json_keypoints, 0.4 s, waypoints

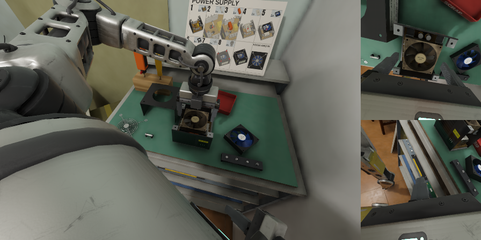R 231 -13 29, 17 76 -63, 86 20 47, 0. L 378 247 117, 0 0 -100, 49 -87 0, 108. Base. Head 44 51. Camera 95 53 506, 45 44 -78, 69 -72 0
{"right": {"points": [211.6, -103.9, 104.8, 222.8, -14.8, 24.6, 240.0, -10.8, 34.0]}, "left": {"points": [378.2, 247.0, 236.8, 409.9, 190.6, 117.1, 347.1, 302.6, 116.5]}, "base": [0.0, 0.0, 0.000], "head": [0.765, 0.889]}

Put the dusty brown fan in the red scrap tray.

{"right": {"points": [211.6, -103.9, 104.8, 222.8, -14.8, 24.6, 240.1, -10.8, 34.0]}, "left": {"points": [378.8, 246.6, 213.2, 409.9, 190.8, 93.1, 347.0, 302.8, 93.4]}, "base": [-0.1, 0.1, 0.000], "head": [0.764, 0.888]}
